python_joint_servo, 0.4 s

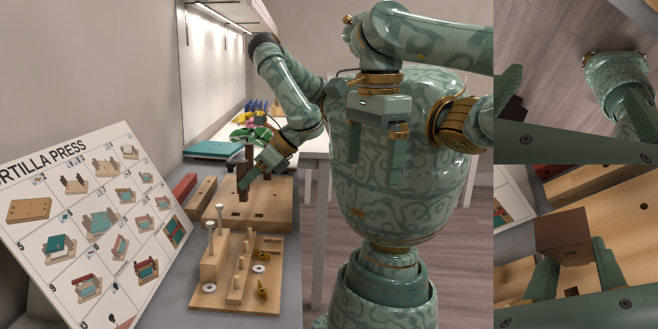R joints 139 -3 -122 108 -121 99 -63, 502 -49 103, 53 -41 -74, -67 -73 -8, 35. L joints 142 59 -104 112 -109 126 -7, 439 285 224, -1 0 -100, -26 -97 0, 110. Torso joints 227. Base. Camera 884 685 397, -45 -85 -29, -88 47 -1
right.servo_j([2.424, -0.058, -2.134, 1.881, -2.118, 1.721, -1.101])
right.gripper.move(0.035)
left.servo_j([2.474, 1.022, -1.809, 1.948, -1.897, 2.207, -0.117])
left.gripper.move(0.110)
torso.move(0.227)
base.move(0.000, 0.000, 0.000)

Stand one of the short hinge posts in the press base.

right.servo_j([2.414, -0.098, -2.144, 1.875, -2.132, 1.686, -1.184])
right.gripper.move(0.000)
left.servo_j([2.473, 1.021, -1.809, 1.949, -1.896, 2.206, -0.116])
